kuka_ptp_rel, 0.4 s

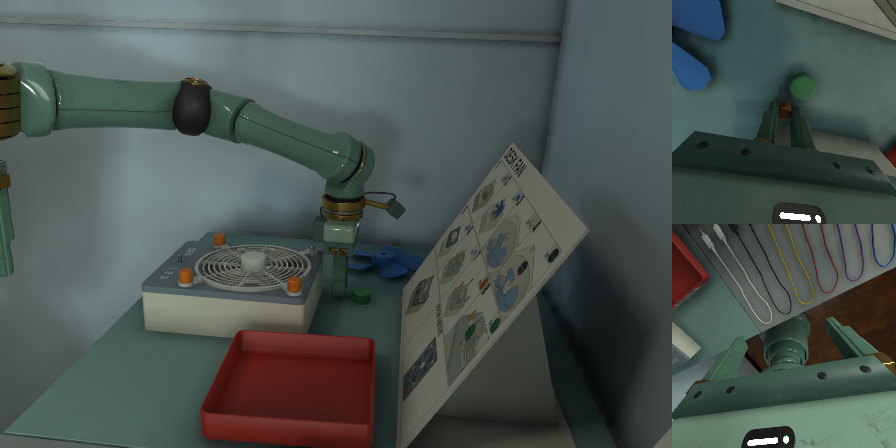R joints 129 29 -96 110 -101 108 -134, 441 -87 1014, 0 0 -100, 0 -100 0, 110. L joints 95 65 -93 73 117 -94 51, 544 501 799, -1 0 -100, 26 -97 -1, 18. Torso joints 218. Base. Camera 861 -351 1205, -34 89 -31, 93 37 3

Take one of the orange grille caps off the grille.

R: PTP_REL {A1 0.03, A2 -0.03, A3 0.00, A4 -0.05, A5 0.01, A6 0.03, A7 -0.04}
L: PTP_REL {A1 0.99, A2 -0.23, A3 -2.13, A4 -0.38, A5 0.25, A6 1.38, A7 -0.76}
L: GRIP(0.0)
